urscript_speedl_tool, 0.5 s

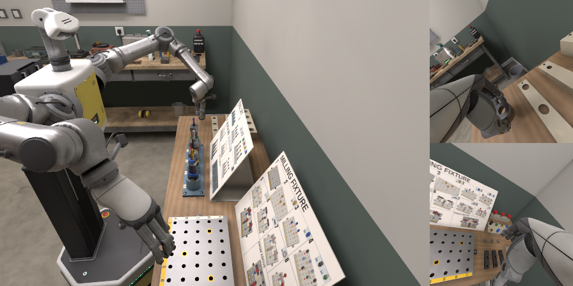R -143 441 323, 0 100 0, 86 0 -51, 104, tips 9 -10 133, 25 112 135, 7 113 135, -11 113 131. L -76 678 1344, 1 100 0, 7 0 -100, 34, tips 14 -25 134, 25 -75 136, 6 -74 136, -11 -69 131. Base. Camera 735, 0 55 84, 100 0 0

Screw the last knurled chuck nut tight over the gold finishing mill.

speedl(in_tool([-0.001, 0.000, 0.000, 0.00, 0.00, 0.00]), a=5) # right
rq_move(0) # right
set_thumb([0.000, 0.000, 0.000]) # right
set_index([0.000, 0.000, 0.000]) # right
set_middle([0.000, 0.000, 0.000]) # right
set_ring([0.000, 0.000, 0.000]) # right
speedl(in_tool([-0.002, 0.183, -0.156, 0.01, 0.00, -0.57]), a=5) # left
rq_move(209) # left
set_thumb([0.000, -0.009, -0.004]) # left
set_index([-0.001, 0.006, -0.003]) # left
set_middle([0.000, 0.002, -0.003]) # left
set_ring([0.000, 0.000, 0.000]) # left
set_base([0.000, 0.000, 0.000])
